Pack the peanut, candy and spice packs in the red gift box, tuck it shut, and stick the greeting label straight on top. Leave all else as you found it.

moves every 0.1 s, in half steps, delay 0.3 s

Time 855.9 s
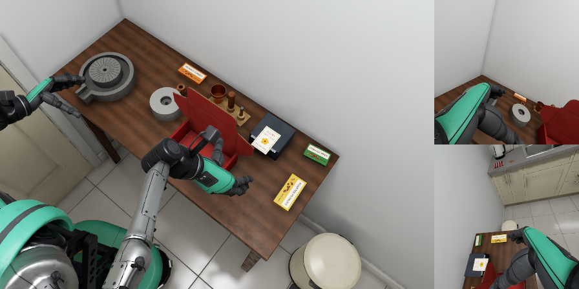C562 R508677333536564567558541430096t515488623i521606624m504606625r487607622l472604602e463602244 L397696393583554509505509401096t515512623i521394624m504394625r487393622l472396602e298720326

hold
Rm500498500
Ri498500500m500481499r500489501l500498501
Ri496500500m500456485r500458494l502476507
Ri495500500m502446462r502437467l506446496
Rm502461457r503451448l507440468
Ri498500500m502484471r502479458l505464455
Rl501490466
Rm500499494
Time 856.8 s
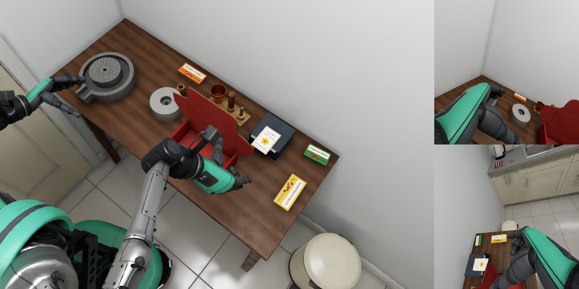C562 R508677333536564567558541430075t515488623i517605624m505552598r489548601l476560605e463602244 L397696393583554509505509401096t515512623i521394624m504394625r487393622l472396602e298720325

Rm500500495r500500498l500502495
Rr500500498l500501497 Lm500502500
Rr500500498l501500498 Li498500500m500519499r500511501l500502501
Rr500500498 Li496500500m500544485r500542494l502524507
Li495500500m502554462r502563467l506554496
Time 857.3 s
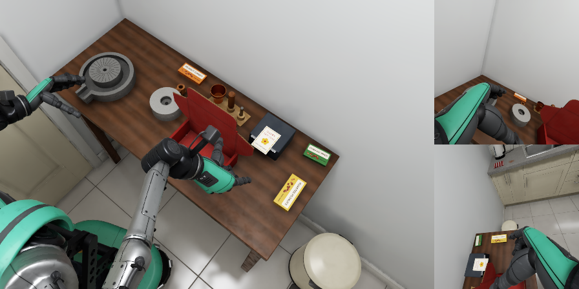C562 R508677333536564567558541430072t515488623i515606624m506544575r490539569l478539561e463602244 L397696393583554509505509401096t515512623i521394624m504394625r487393622l472396602e298720326

Rr500501499 Lm502539457r503549448l507560468
Rr500501499 Li498500500m502516471r502521458l505536455
Ll501510466
Lm500501494
Li500501500m500500495r500499495l500499495
